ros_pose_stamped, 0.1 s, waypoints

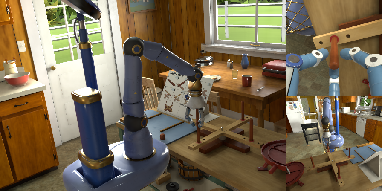R 351 -108 974, 0 -1 -100, 71 -70 1, 24, tips 0 -20 147, 17 10 146, -18 10 147. Base. Camera -651 -1132 1617, 53 79 -31, 80 -59 -11
pose: {position: {x: 0.3507, y: -0.1079, z: 0.9737}, orientation: {x: 0.922, y: 0.387, z: -0.003, w: 0.005}}
gripper: {position: 0.0243}
thumb: {thumb_x: 0.0000, thumb_y: -0.0199, thumb_z: 0.1468}
index: {index_x: 0.0174, index_y: 0.0100, index_z: 0.1462}
middle: {middle_x: -0.0178, middle_y: 0.0102, middle_z: 0.1468}
base: {forward: 0.0000, left: 0.0000, turn_left: 0.000}

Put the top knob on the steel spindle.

pose: {position: {x: 0.3506, y: -0.1074, z: 0.9858}, orientation: {x: 0.924, y: 0.383, z: 0.000, w: 0.000}}
gripper: {position: 0.0310}
thumb: {thumb_x: 0.0000, thumb_y: -0.0238, thumb_z: 0.1468}
index: {index_x: 0.0203, index_y: 0.0120, index_z: 0.1472}
middle: {middle_x: -0.0209, middle_y: 0.0123, middle_z: 0.1468}
base: {forward: 0.0004, left: -0.0005, turn_left: 0.000}
